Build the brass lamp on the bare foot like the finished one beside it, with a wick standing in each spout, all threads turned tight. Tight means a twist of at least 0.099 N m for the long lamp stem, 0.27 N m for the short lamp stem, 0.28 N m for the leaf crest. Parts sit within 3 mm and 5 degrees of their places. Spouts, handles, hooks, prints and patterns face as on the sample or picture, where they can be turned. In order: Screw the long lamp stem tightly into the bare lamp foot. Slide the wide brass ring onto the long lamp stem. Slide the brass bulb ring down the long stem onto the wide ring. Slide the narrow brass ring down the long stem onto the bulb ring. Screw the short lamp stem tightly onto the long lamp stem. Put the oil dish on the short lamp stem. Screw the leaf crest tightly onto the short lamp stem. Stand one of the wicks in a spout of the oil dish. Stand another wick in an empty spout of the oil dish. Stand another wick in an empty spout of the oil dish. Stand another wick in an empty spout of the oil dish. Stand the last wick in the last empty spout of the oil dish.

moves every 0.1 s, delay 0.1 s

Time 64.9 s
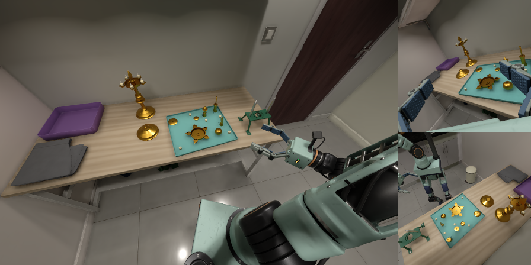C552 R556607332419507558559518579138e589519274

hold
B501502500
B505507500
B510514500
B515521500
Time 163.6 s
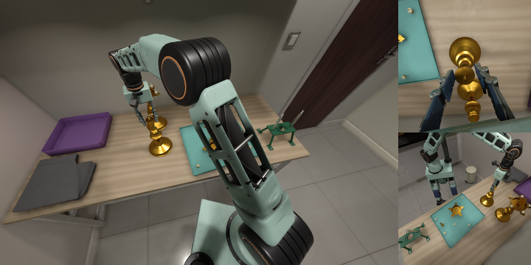C552 R435618362500600500419500441047e496528302

R500500500500445500500
R500500500500445500500
R500500500499446500500
R500500500499445500500
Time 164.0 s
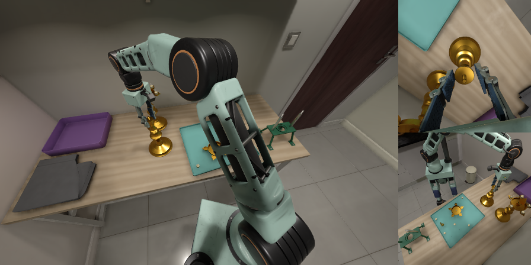C552 R435618362500600500489500401047e499529306

R500500500500445500500
R500500499500444500500
R500500500500445500500
R500500501500445500500
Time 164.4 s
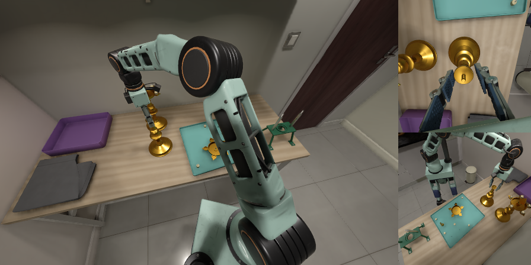C552 R435618362500600500565500424047e503530310

R500500500499445500500
R500500499499445500500
R500501500500446500500
R499500500500447501500
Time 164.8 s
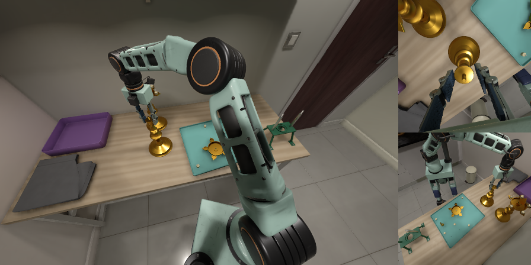C552 R435618362500600500600500496047e506533313

R499500500500454500500
R500500500500465500500
R500500500500477500500
R501500500500488500500
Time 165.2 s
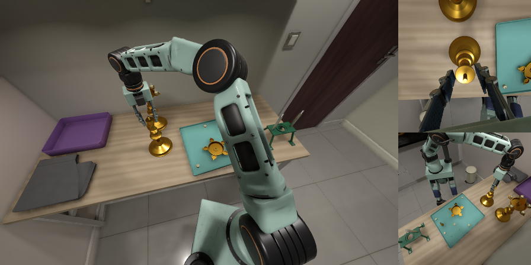C552 R435618362500600500587500549047e508534316

R500500500
hold
hold
R500500500500500500460
R500500500500500500460
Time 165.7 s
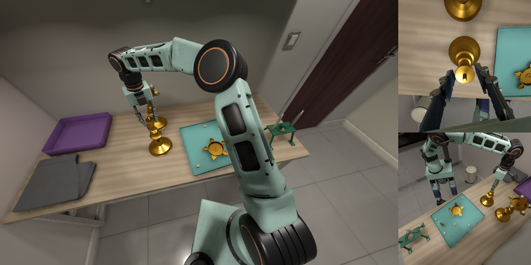C552 R435618362500600500585500552046e508534316

R500500500500500500460
R500500500500500500461
hold
hold
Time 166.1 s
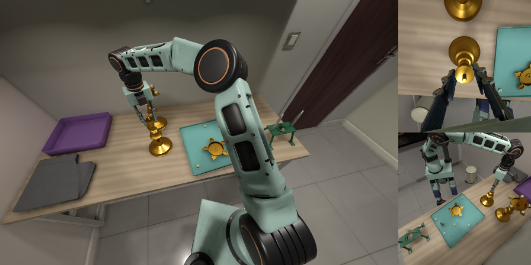C552 R435618362500600500585500552037e508534316

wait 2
R499500500500514500500
R499500500500529500500
R500500500500541500500
R500500500500549500500
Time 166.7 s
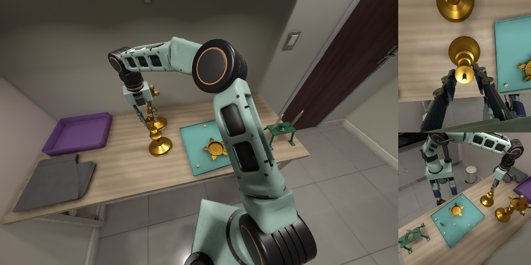C552 R435618362500600500596500526037e507533314

R500500500500555500500
R500500500500556500500
R500500500500555500500
R501500500500556500500
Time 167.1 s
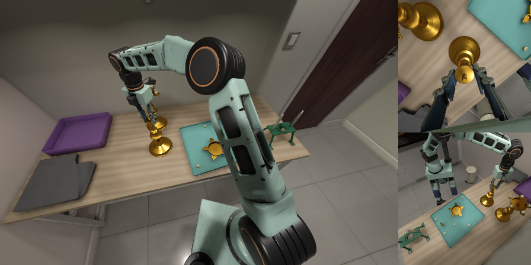C552 R434618362500600499586500449037e504531311

R501501500500556500500
R501501500500554499500
R501501499500555499500
R501501499500555499500
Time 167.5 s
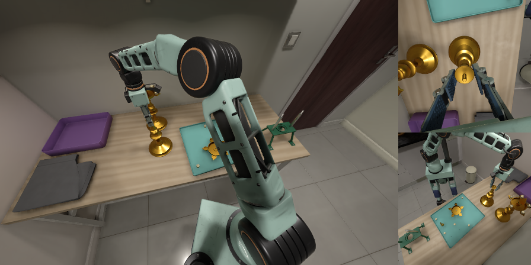C552 R434618362499600499520499402037e500529307

R501501499500555499500
R502501499500555499500
R502501499500555499500
R502501499500555499500
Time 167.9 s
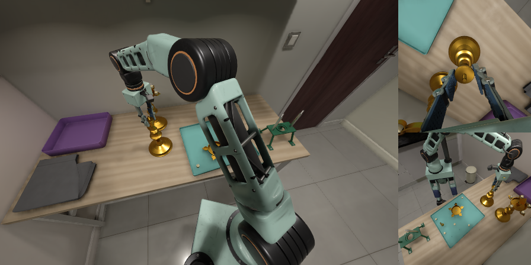C552 R434618362499600500442499419037e497528303

R502501498500556499500
R501501498500555499500
R501501498500556499500
R501501498500555499500
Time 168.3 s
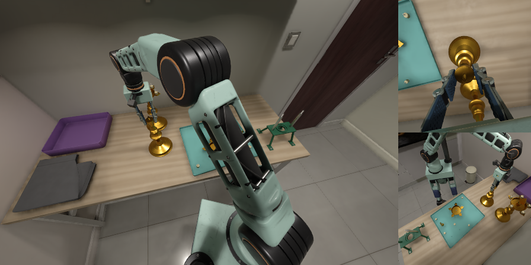C552 R434618362499600500401499488037e493527300

R501501498499555499500
R501501498499555499500
R501501498500555499500
R501501498500555499500
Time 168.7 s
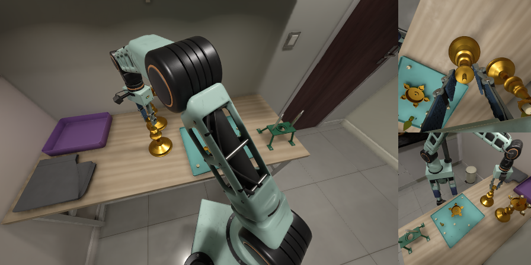C552 R434618362499600500424499565037e490527296

R501501498499556499500
R501501499499553499500
R501501499499545499500
R501501499499536499500
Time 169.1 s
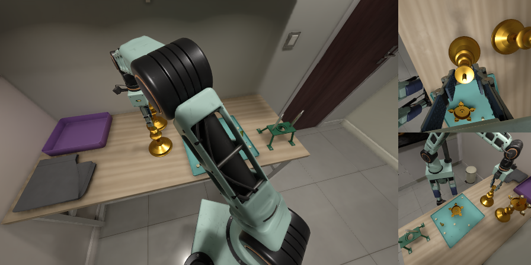C552 R434618362499600500493500600037e486528293

R501501499499523499500
R501501499499512499510
R501501499499505499509
hold
